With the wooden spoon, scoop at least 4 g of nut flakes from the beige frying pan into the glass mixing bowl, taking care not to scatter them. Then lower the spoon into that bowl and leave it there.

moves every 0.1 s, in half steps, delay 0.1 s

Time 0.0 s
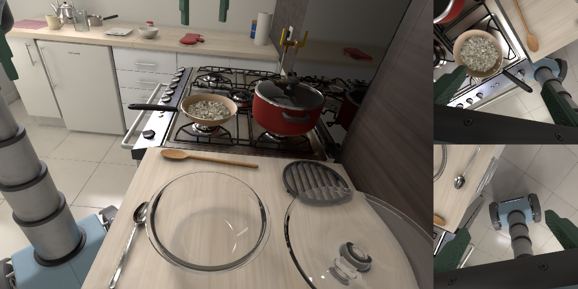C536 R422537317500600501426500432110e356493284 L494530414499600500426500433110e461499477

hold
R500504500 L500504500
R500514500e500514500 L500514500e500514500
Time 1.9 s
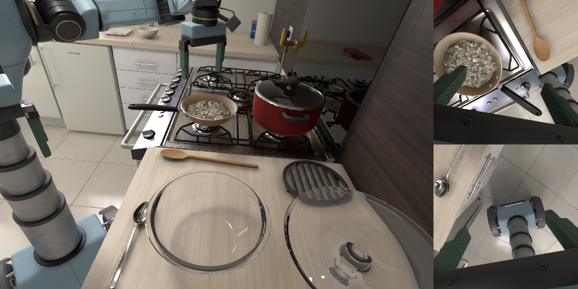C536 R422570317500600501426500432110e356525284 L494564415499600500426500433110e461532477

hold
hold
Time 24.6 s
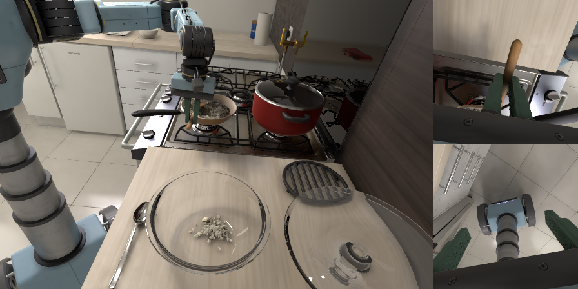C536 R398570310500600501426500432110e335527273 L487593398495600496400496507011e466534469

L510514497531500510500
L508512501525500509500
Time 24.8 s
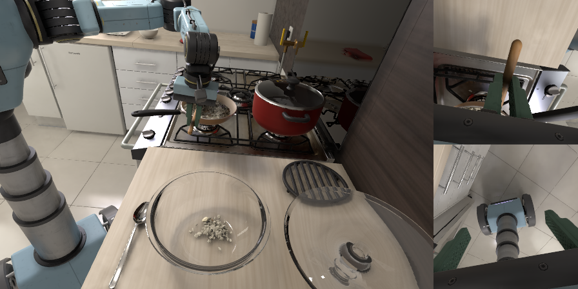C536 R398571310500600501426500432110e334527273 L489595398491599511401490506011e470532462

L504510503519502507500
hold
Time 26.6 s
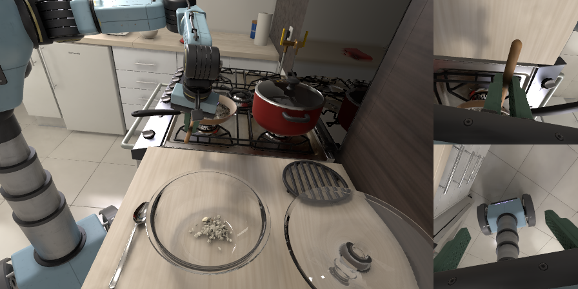C536 R398571310500600501426500432110e335527273 L487595391488596527402484512011e475529447

L470484436500518500500
L470484436500520500500
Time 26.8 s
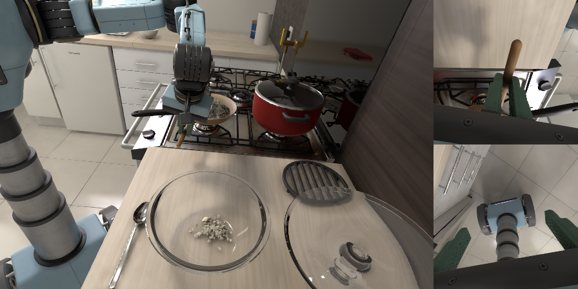C536 R398571310500600501426500432110e335527273 L484594385490596527403484518011e476527441

L468486435500522500500
L467490431500522500500
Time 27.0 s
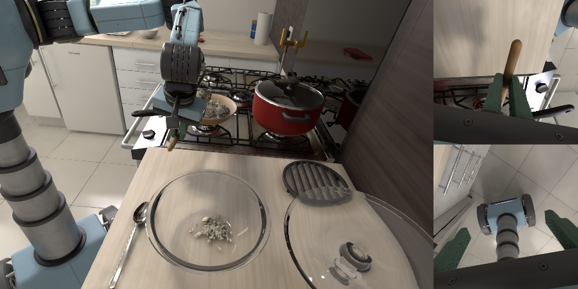C536 R398571310500600501426500432110e335527273 L480592376492596528405485527011e476525434

L465494429500524500500
L465498429500526500500
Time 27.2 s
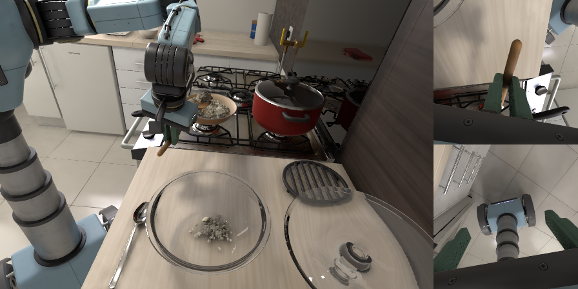C536 R398570310500600501426500432110e335527273 L477591369495596529408484535011e476524427

L467500431500526500500e489492430
L469498431500524500500e485490429
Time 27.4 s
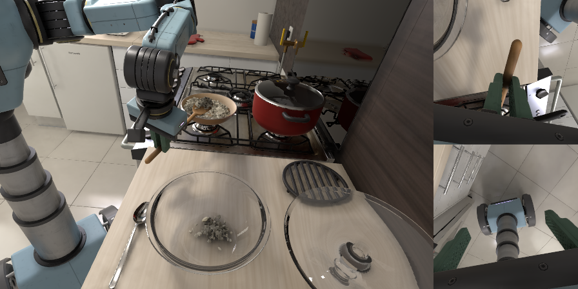C536 R398571310500600501426500432110e335527273 L473590361498596529412484544011e475524418

L468498433500524500500e483496431
L470500438500526500500e482500439
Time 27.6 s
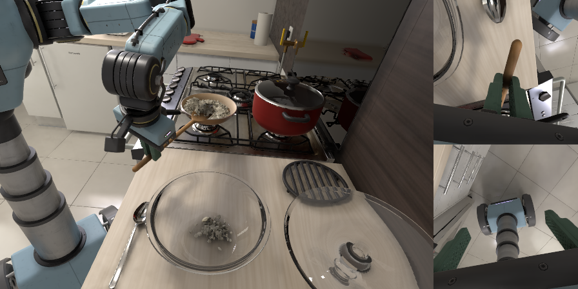C536 R398570310500600501426500432110e335527273 L469590353500596529416484552011e474523410

L472500440498526500500e479500441
L474500440498526500500
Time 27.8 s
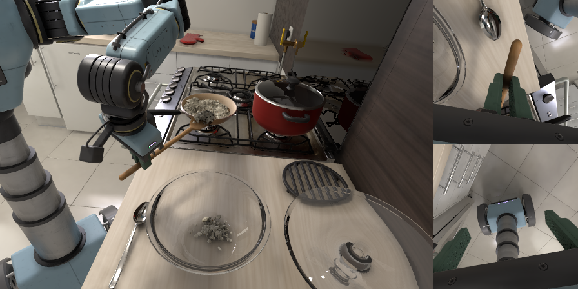C536 R398571310500600501426500432110e335527273 L466590346503596529422484560011e472523403

L475500442500526500500
L477498445500526500500
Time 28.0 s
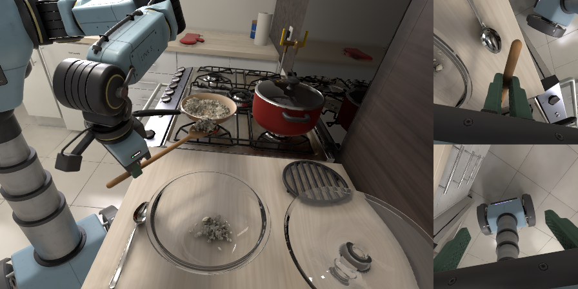C536 R398571310500600501426500432110e335527273 L463590340506596528428484568011e469523397

L479500447500524500500
L483500447500524500500
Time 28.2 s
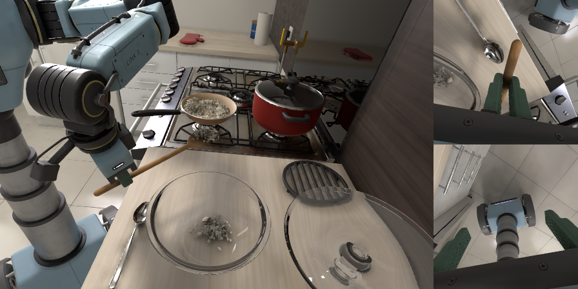C536 R398571310500600501426500432110e335527273 L460590333508596528436484575011e466524391

L484498450500526500500
L484500450498526500500
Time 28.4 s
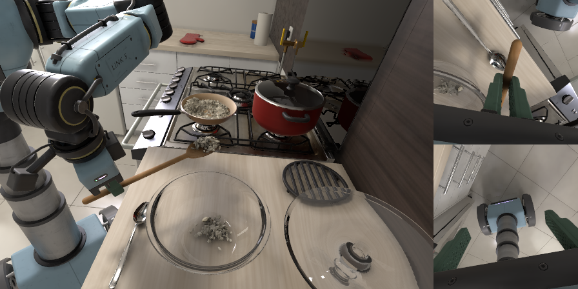C536 R398571310500600501426500432110e335527273 L459590329510596527441484579011e463525385

L488500452498526500500
L490500454500526500500e470498466
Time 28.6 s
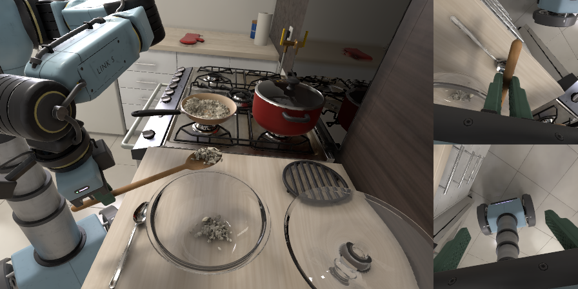C536 R398571310500600501426500432110e335527273 L456590322513596525451484586011e460525381

L492498455498524502500
L493496459494520503500
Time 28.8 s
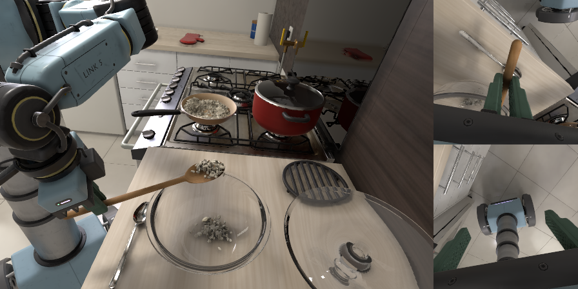C536 R398570310500600501426500432110e335527273 L455590317515596524460484590011e457525377

L496492469486514512500
L499488480481510520500
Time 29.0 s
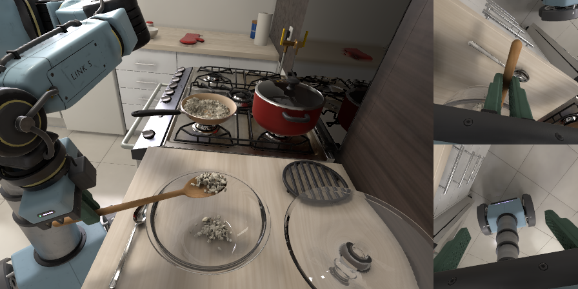C536 R398571310500600501426500432110e335527273 L455590312516597521468485594011e455526374

L503488490479504523500
L504488497479500525500
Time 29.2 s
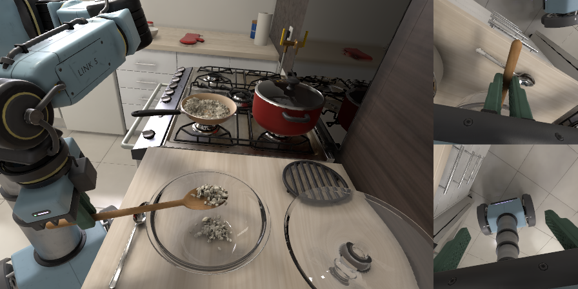C536 R398571310500600501426500432110e335527273 L454588309509599513473490596011e456526376

L506486501477498525500
L508484501477496525500
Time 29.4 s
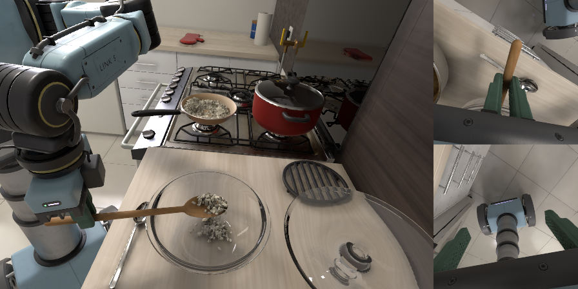C536 R398571310500600501426500432110e334527273 L455587309499600505474495596011e460527381

L512484502477494523500e532510551
L514482502475494523500e530508548
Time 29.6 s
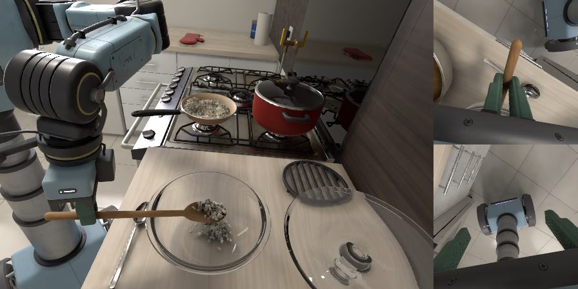C536 R398571310500600501426500432110e334527273 L456585309490599496473501596011e464529386

L516480502475492521500
L518480504475490519500
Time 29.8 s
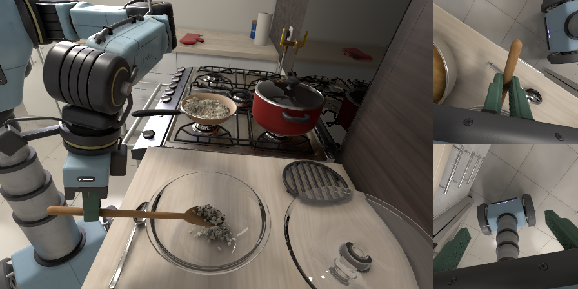C536 R398571310500600501426500432110e334527273 L457584309481597486470508595011e468530392

L516482502474488517500
L512484500472486512500
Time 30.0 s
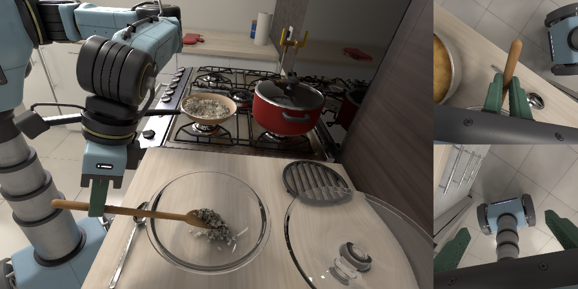C536 R398571310500600501426500432110e334527273 L459581309475594476465515593011e471532398

L510484499471484508500
L508484497471482504500
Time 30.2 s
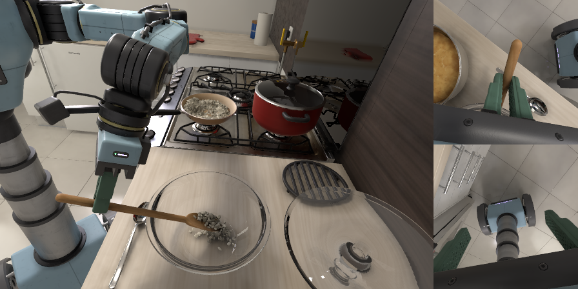C536 R398571310500600501426500432110e334527273 L460580309472589464460523589011e473534404

L508484497473482505500
L508484499473482505500
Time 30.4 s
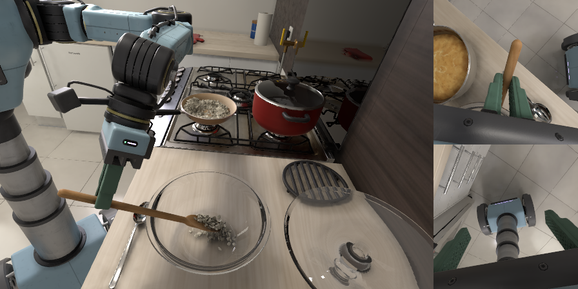C536 R398571310500600501426500432110e334527273 L461578309473584453453532582011e475535410

L508484501471480504500
L506486503473482505500e508506549
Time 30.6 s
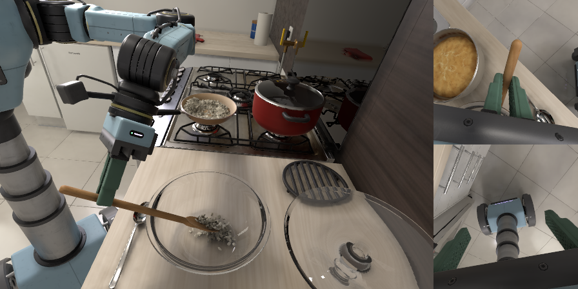C536 R398571310500600501426500432110e335527273 L462576309475578442447539575011e476537415

L506488503477486503500
L504490503484488502500
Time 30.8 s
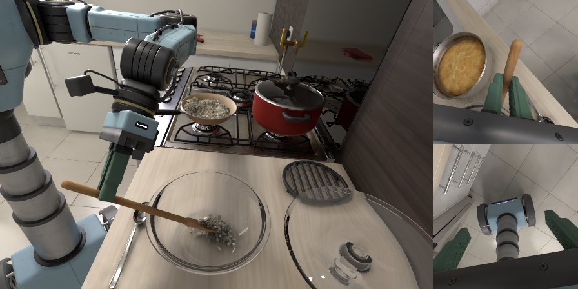C536 R398570310500600501426500432110e334527273 L463575309478571433441545567011e477538421

L502496502492494501500
L502500500
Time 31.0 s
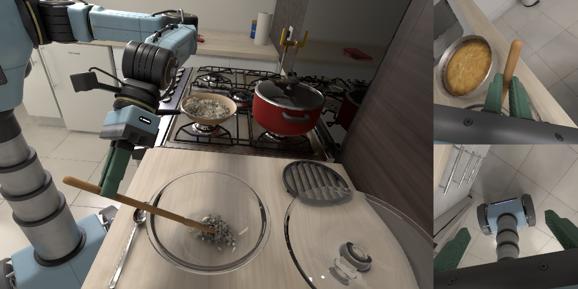C536 R398571310500600501426500432110e334527273 L463573309481566427438549561011e477538424

L502506498508506499500
L502510498516512498500
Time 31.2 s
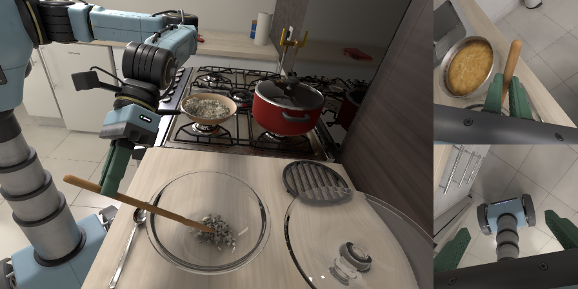C536 R398571310500600501426500432110e334527273 L463573310481565426437550560011e477539425

L502512498522516499500
L502514500526518499500
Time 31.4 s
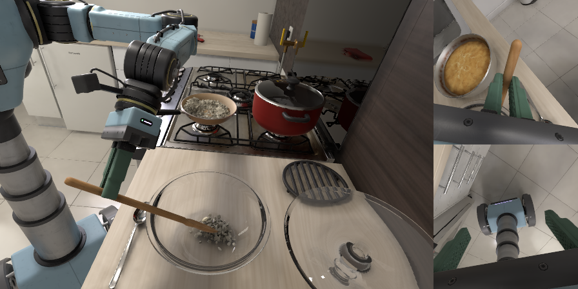C536 R398571310500600501426500432110e335527273 L464574309478569431440546565011e477538422

L502516502529520498500
L501516504529520498500
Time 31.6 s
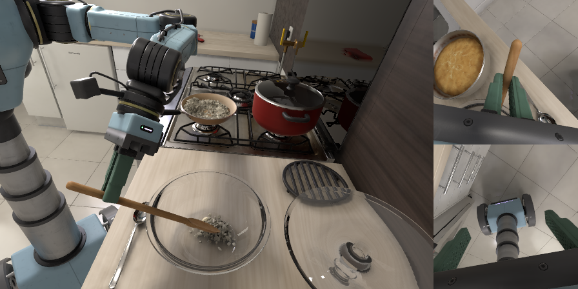C536 R398571310500600501426500432110e335527273 L464576309474576440445539574011e476537417

L501518504529520498500
L503518504529520498500
